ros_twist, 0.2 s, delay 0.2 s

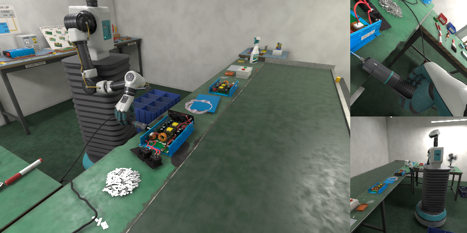R 371 -368 21, 1 7 -100, -21 -98 -7, 33, tips 15 19 124, 21 67 126, 4 67 126, -12 67 122, -27 64 109. Base. Camera 864 -1184 556, -25 84 -48, 96 28 0

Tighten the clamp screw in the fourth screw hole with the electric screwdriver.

twist: {linear: {x: 0.000, y: 0.000, z: 0.000}, angular: {x: 0.00, y: 0.00, z: 0.00}}
gripper: {position: 0.018}
thumb: {thumb_x: 0.000, thumb_y: 0.000, thumb_z: 0.000}
index: {index_x: 0.000, index_y: 0.000, index_z: 0.000}
middle: {middle_x: 0.000, middle_y: 0.000, middle_z: 0.000}
ring: {ring_x: 0.000, ring_y: 0.000, ring_z: 0.000}
little: {little_x: 0.000, little_y: 0.000, little_z: 0.000}
cmd_vel: {linear: {x: 0.000, y: 0.000}, angular: {z: 0.00}}
